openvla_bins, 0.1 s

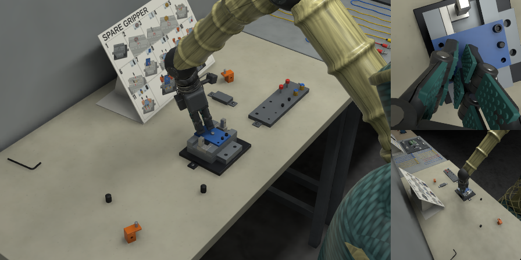R 23 -15 1737, 26 69 67, 34 59 -74, 8. Base. Camera 1164, 0 -78 -63

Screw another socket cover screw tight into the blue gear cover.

128 129 126 127 156 151 0 128 128 128
